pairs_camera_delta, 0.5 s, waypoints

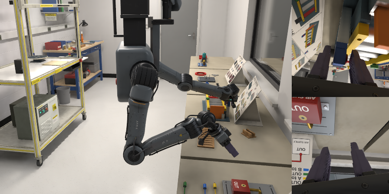R 407 257 1323, 64 75 17, -7 -16 98, 40. L 617 46 2111, 12 45 88, -99 -4 15, 37. Base. Camera 1657, 0 -95 -31

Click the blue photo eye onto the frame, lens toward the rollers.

R: position x=+0 y=+0 z=+0 | L: position x=-3 y=-34 z=-24 rotation rx=-0.4 ry=+0.4 rz=+0.4 | base forward=+0 left=+0 turn_left=+0.0
